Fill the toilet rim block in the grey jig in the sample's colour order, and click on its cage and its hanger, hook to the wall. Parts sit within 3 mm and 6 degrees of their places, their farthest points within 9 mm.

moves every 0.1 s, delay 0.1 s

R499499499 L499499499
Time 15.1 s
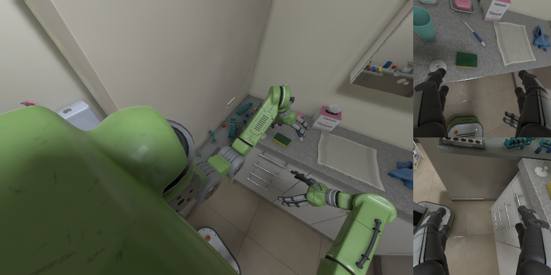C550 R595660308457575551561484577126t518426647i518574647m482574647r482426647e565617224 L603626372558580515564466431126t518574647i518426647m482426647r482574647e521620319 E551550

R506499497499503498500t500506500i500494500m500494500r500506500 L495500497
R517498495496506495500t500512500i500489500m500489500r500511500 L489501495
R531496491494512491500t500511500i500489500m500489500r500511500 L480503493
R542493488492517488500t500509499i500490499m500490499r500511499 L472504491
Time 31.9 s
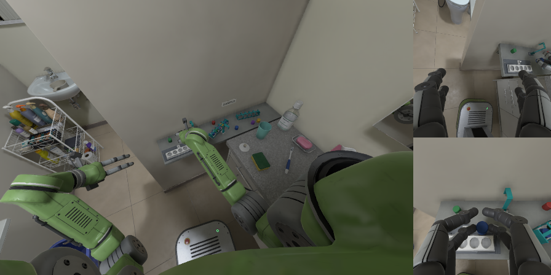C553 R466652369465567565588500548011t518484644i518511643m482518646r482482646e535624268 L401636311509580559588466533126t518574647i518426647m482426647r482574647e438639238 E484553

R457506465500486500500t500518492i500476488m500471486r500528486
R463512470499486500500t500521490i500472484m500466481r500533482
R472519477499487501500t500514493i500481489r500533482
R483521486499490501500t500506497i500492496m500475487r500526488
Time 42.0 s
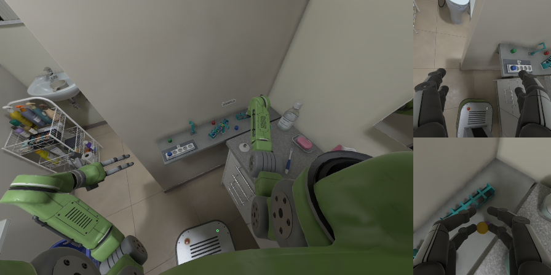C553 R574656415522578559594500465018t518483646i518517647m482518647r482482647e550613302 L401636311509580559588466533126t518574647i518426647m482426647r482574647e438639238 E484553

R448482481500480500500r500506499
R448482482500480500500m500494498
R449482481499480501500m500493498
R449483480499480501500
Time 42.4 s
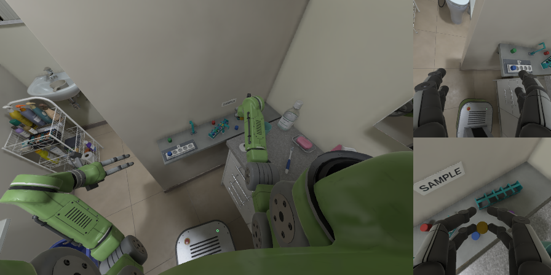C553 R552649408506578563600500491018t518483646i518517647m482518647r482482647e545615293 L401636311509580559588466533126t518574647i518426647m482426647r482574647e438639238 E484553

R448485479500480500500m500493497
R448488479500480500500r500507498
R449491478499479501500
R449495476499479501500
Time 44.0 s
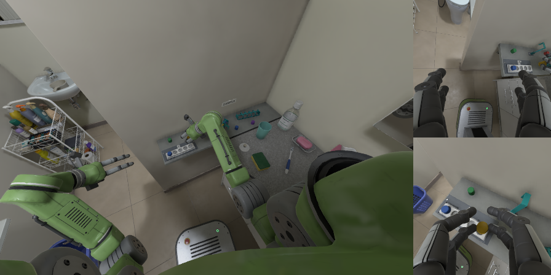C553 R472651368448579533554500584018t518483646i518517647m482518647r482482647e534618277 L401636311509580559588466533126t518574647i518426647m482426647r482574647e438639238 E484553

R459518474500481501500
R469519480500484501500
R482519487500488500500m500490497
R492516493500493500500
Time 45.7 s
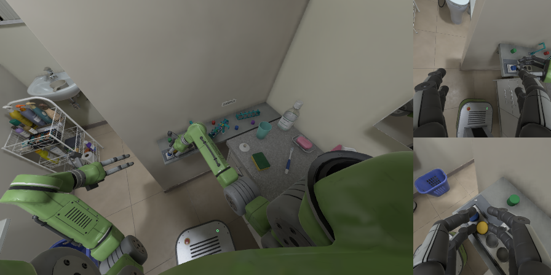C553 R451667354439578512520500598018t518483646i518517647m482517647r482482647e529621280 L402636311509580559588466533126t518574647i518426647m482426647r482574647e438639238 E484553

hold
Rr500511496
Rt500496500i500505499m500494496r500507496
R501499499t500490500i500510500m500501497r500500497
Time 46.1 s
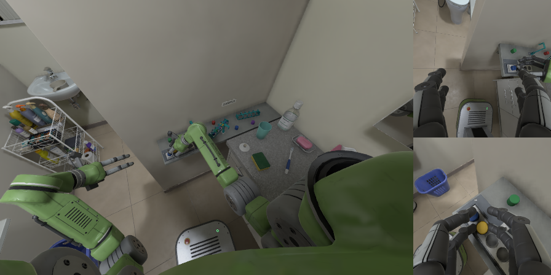C553 R451667354439578512520500598018t518483646i518517647m482517647r482482647e529621280 L402636311509580559588466533126t518574647i518426647m482426647r482574647e438639238 E484553

R501498499t500485500i500515500m500508498r500492498
Rm500511499r500489499
R502495500500501500500i500508500m500512500r500488500
R503491501500504500500m500509501r500491501
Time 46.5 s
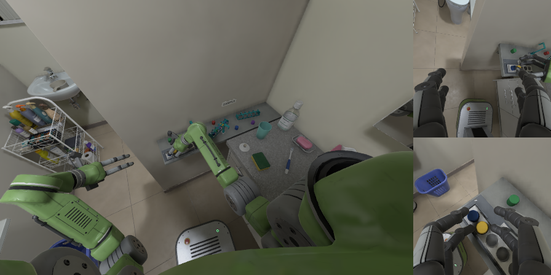C553 R451666354439578512520500598047t518468647i518531647m482525645r482475645e529621280 L402636311509580559588466533126t518574647i518426647m482426647r482574647e438639238 E484553

R508485505500508500500m500506502r500494502e503500497
R518482512500513500500e505499496
R528480521500517500500e507498497
R537482528500519500500
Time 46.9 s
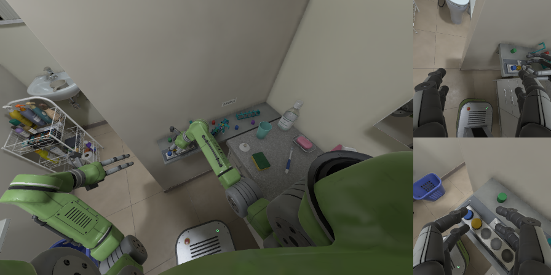C553 R454661357441578519530500595050t518467647i518533647m482533646r482467647e531621279 L402636311509580559588466533126t518574647i518426647m482426647r482574647e438639238 E484553

R542485531500520500500
R544486533500521500500
R544487533500521500500
R544486533500520500500
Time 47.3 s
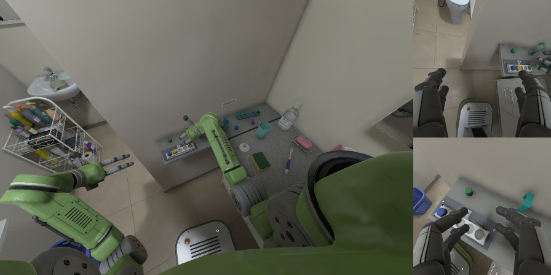C553 R473654372449578536559501581050t518467647i518533647m482533647r482467647e534619279 L401636311509580559588466533126t518574647i518426647m482426647r482574647e438639238 E484553

R544487532500520500500
R544488532500521499500
R545490530500521499500
R546491528500521499500
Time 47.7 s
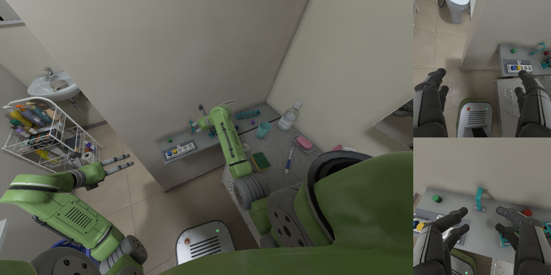C553 R491649386461579548579501561050t518467647i518533647m482533647r482467647e536617282 L401636311509580559588466533126t518574647i518426647m482426647r482574647e438639238 E484553

R547494526501521500500
R548497524501521500500
R548500522500521499500
R549501521500521499500
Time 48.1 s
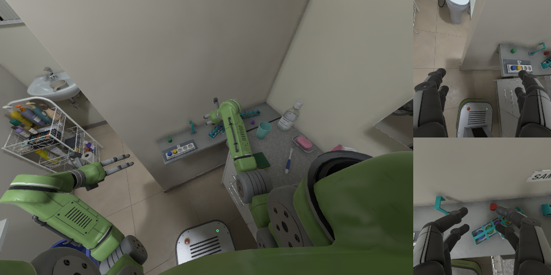C553 R511648397477579557593502536050t518467647i518533647m482533647r482467647e538615286 L401636311509580559588466533126t518574647i518426647m482426647r482574647e438639238 E484553

R550503519500521499500
R551506517500521499500
R552509515500520499500
R552511513500520499500
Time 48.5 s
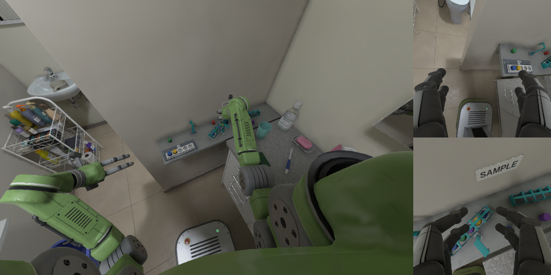C553 R532649405495579561600501507050t518467647i518533647m482533647r482467647e540614291 L401636311509580559588466533126t518574647i518426647m482426647r482574647e438639238 E484553

R553512512500521500500
R553513511500521500500
R553513511501521499500
R553513511500521499500
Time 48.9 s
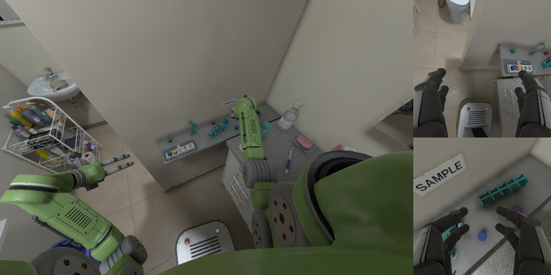C553 R554655410512580559598501478050t518467647i518533647m482533647r482467647e544614296 L401636311509580559588466533126t518574647i518426647m482426647r482574647e438639238 E484553

R552513511500520499500
R549514510500520499500
R540514508500517499500
R525511505500512499500
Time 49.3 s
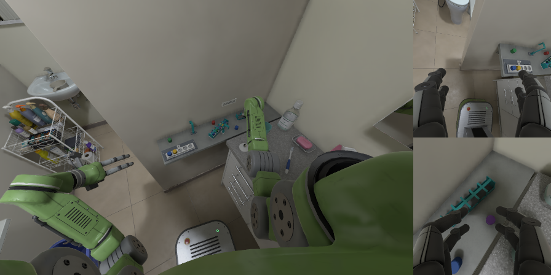C553 R573660415527580554589500454050t518467647i518533647m482533647r482467647e548612304 L401636311509580559588466533126t518574647i518426647m482426647r482574647e438639238 E484553

R512509501500508499500
R504505499
R501501499501501500500
hold
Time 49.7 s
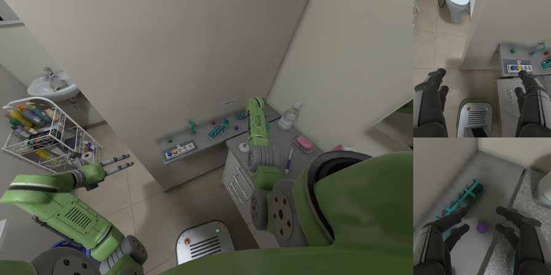C553 R581664416535580550582500443050t518467647i518533647m482533647r482467647e549611308 L401636311509580559588466533126t518574647i518426647m482426647r482574647e438639238 E484553

hold
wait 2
R499499499
R498499498
hold
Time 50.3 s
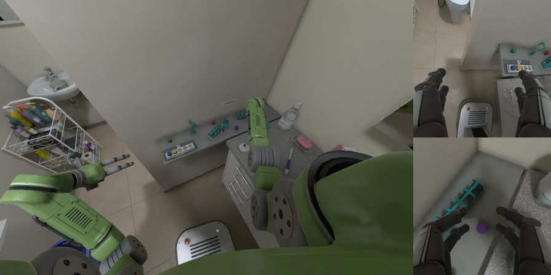C553 R581664416534579550582500443050t518467647i518533647m482533647r482467647e550612308 L401636311509580559588466533126t518574647i518426647m482426647r482574647e438639238 E484553

hold
R500499499
hold
R500500499t500501500i500498500m500498500r500502500
R500505499t500507500i500493500m500492500r500508500
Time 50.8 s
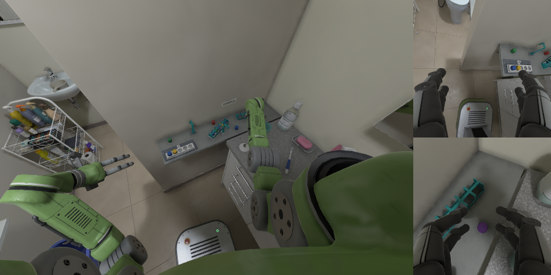C553 R580664416534579550582500443050t518467647i518533647m482533647r482467647e550612308 L401636311509580559588466533126t518574647i518426647m482426647r482574647e438639238 E484553

R500512499t500512500i500488500m500488500r500512500
R500513499t500512500i500488500m500488500r500513500
R500508499500500499500t500503499i500497499m500497499r500503499
R500503499t500509497i500486495m500485495r500515495
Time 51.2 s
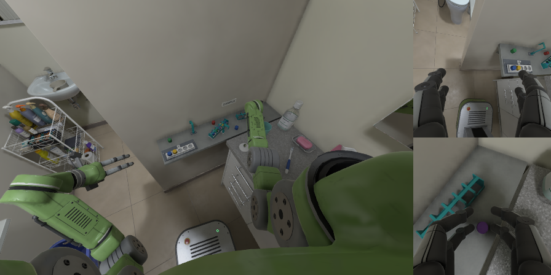C553 R580668416534579550582500443027t518479647i518522647m482522647r482478647e550613308 L401636311509580559588466533126t518574647i518426647m482426647r482574647e438639238 E484553

Rt500503500i500496500m500496500r500504500
R500499499t500505499i500491498m500492498r500509498
Rt500511495i500483493m500480491r500521491
Rt500521489i500470483m500467482r500533481
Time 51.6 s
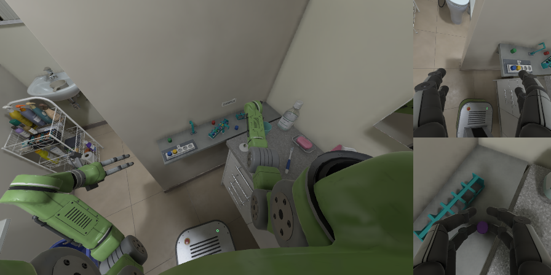C553 R580669416535579550582500443015t518484645i518514645m482518646r482482646e549613308 L401636311509580559588466533126t518574647i518426647m482426647r482574647e438639238 E484553

Rt500517492i500477487m500469484r500531483
Rt500508497i500489494m500473487r500528486
Rt500501500i500499500m500481493r500518493
R500494499t500493502i500508504m500491497r500509497
R500489499t500488504i500516506m500499500r500501500
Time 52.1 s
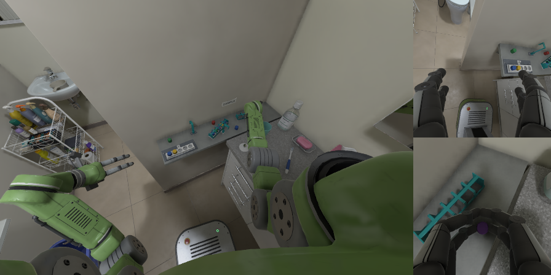C553 R580669416535579550582500443000t518492642i518503639m482517645r482484645e549613308 L401636311509580559588466533126t518574647i518426647m482426647r482574647e438639238 E484553

R500483499t500491503i500513504m500498499r500503499
R500481498t500502500i500498499m500488496r500513496
R500486499t500514494i500481491m500475489r500524489
R500494499t500521489i500471484m500466482r500534481
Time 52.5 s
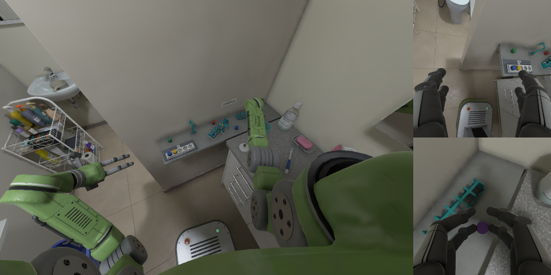C553 R580663416535579550582500443016t518483645i518515644m482519645r482483646e549612308 L401636311509580559588466533126t518574647i518426647m482426647r482574647e438639238 E484553

Rt500515492i500479488m500468483r500532482
R500499499t500507497i500490495m500472487r500528486
Rt500499500i500499500m500481492r500519492
R495497498500498500500t500493503i500509504m500491497r500509497
R488494496500495500500t500488504i500517506m500499500r500501500
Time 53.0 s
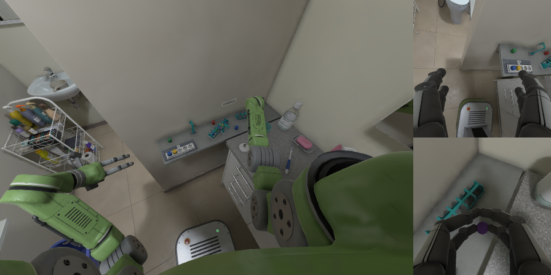C553 R580662416535579550582500443000t518491641i518503639m482517645r482483645e549611308 L401636311509580559588466533126t518574647i518426647m482426647r482574647e438639238 E484553

R477490493500491500500t500491503i500513505m500497499r500503499
R466486491500486500500t500503499i500497499m500486495r500515495
R457483490500482500500t500516493i500478489m500473487r500527487
R453481489500481500500t500522490i500471484m500466482r500534481
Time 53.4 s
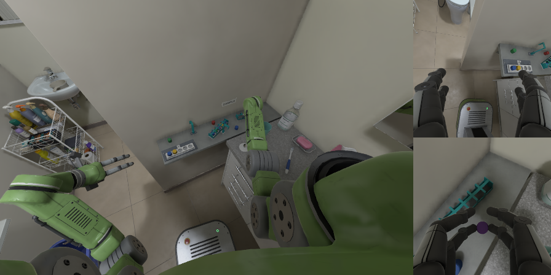C553 R574660415530579553587499451019t518481645i518516645m482518646r482482646e547612303 L401636311509580559588466533126t518574647i518426647m482426647r482574647e438639238 E484553

R452481489500480501500t500514493i500480489m500467483r500532482
R453482489500480501500t500506498i500492497m500474488r500526487e492502487
R453482489500480500500t500499500i500502501m500483493r500517493e492501490
R453482489499480500500t500492503i500511505m500493498r500508498e492499492
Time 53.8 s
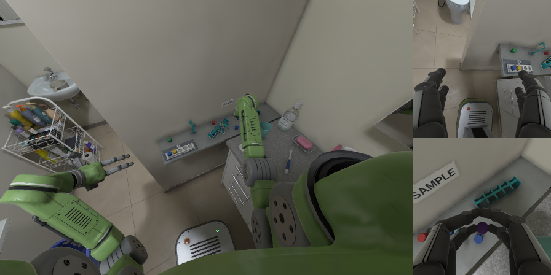C553 R552651410513579560598500480000t518492641i518502639m482517645r482483645e544613296 L402636311509580559588466533126t518574647i518426647m482426647r482574647e438639238 E484553

R453483488499480500500t500488504i500517506m500499500r500501500e493498493
R453485486500480501500t500491503i500512504m500497499r500503499
R454488484500480501500t500504499i500495498m500486495r500514494
R455491483499480501500t500517493i500478489m500473488r500527487
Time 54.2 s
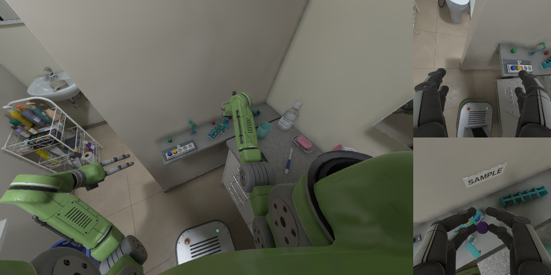C553 R535645406499579561600499504015t518483645i518514644m482518646r482482646e541613292 L401636311509580559588466533126t518574647i518426647m482426647r482574647e438639238 E484553

R456494482499480500500t500522490i500471484m500466482r500534481
R456496480500479500500t500514493i500480489m500468483r500532483
R457500478500479501500t500505497i500492496m500474487r500526487
R458501476500480501500t500498500i500501501m500483493r500517493
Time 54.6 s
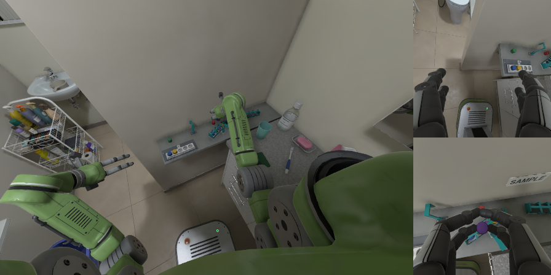C553 R513642398480579557594499535000t518492641i518502639m482517645r482483645e538613289 L401636311509580559588466533126t518574647i518426647m482426647r482574647e438639238 E484553

R459504475500480501500t500492503i500511505m500493498r500508498
R460507473499480500500t500488504i500517507m500500499r500501500
R461511472499480500500t500492503i500513505m500497499r500503499
R461513470500480501500t500504498i500495497m500485494r500515493
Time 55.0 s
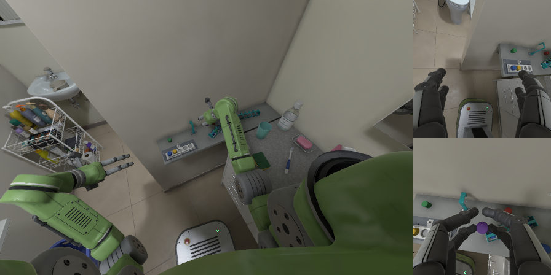C553 R496644388464579549580499560010t518485644i518511643m482518646r482482646e536614285 L401636311509580559588466533126t518574647i518426647m482426647r482574647e438639238 E484553

R462515469500480501500t500517492i500477488m500473487r500528486
R462515469500480501500t500521490i500471484m500466482r500534482
R462515468499480500500i500480489r500533482
R462515468499480500500t500506498i500491496m500473487r500527487
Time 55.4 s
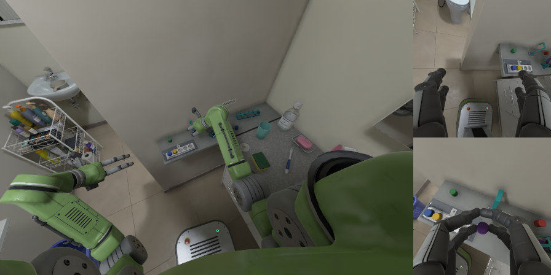C553 R481649377453579539563499577000t518491641i518503639m482517645r482484645e535616281 L401636311509580559588466533126t518574647i518426647m482426647r482574647e438639238 E484553

R463515469500480501500t500499501i500501501m500482493r500518493
R465517471500480501500t500492503i500510505m500491498r500508498
R472519476500482501500t500488504i500517506m500499500r500500501
R480520482500485500500t500491503i500512505m500497499r500503499
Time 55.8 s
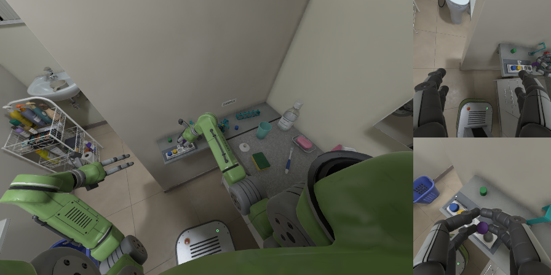C553 R464657363443579522536499593000t518489642i518505640m482518645r482483645e532618280 L402636311509580559588466533126t518574647i518426647m482426647r482574647e438639238 E484553

R489518489500490500500t500504499i500495498m500484494r500516494
R497514495499495500500t500518492i500477488m500472486r500529485
R501511499500498501500t500522490i500471484m500466482r500534481
R501509500t500514493i500481489m500468483r500532482
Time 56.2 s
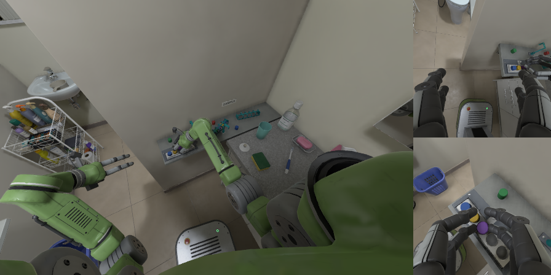C553 R458664357441580513521500598002t518489642i518507641m482517645r482483646e531620281 L402636311509580559588466533126t518574647i518426647m482426647r482574647e438639238 E484553

R501506499500500500500t500505497i500492496m500474487r500526487
Rt500498500i500502501m500483493r500517493
Rt500491503i500511505m500493498r500507498
Rt500488504i500517506m500499500r500501500
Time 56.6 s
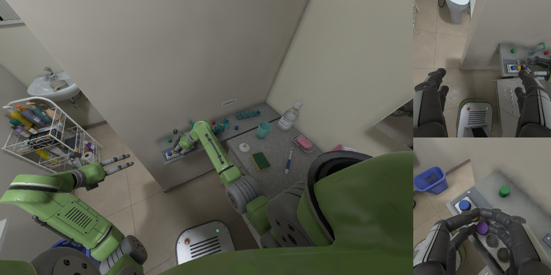C553 R458667358440579513520500598000t518491641i518503639m482517645r482483645e531621281 L402636311509580559588466533126t518574647i518426647m482426647r482574647e438639238 E484553

Rt500492503i500512505m500497499r500503499
Rt500506498i500493497m500483493r500517493
R502499499t500519492i500475487m500470485r500530485
Rt500521490i500471484m500466482r500534481
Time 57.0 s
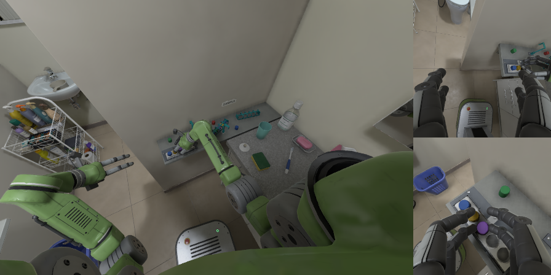C553 R458667358440579513521500598016t518483644i518515644m482518645r482483646e531621281 L402636311509580559588466533126t518574647i518426647m482426647r482574647e438639238 E484553

Rt500513494i500482490m500468483r500533482
Rt500506498i500492497m500474488r500527487
Rt500499500i500501501m500483493r500518492
Rt500492503i500510504m500493498r500508497
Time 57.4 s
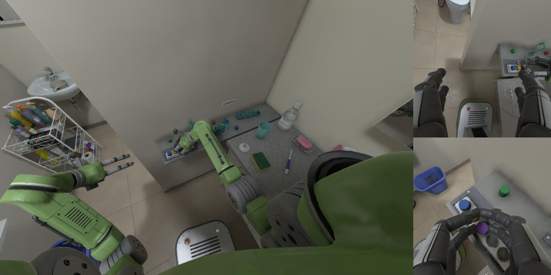C553 R458667358440579513521500598000t518492641i518503639m482517645r482483645e531621281 L402636311509580559588466533126t518574647i518426647m482426647r482574647e438639238 E484553

Rt500490503i500513505m500496499r500505498
Rt500487504i500517505m500502500r500498500
R501498499t500484503i500520504m500510501r500489501
Rt500484502i500519503m500514501r500485501
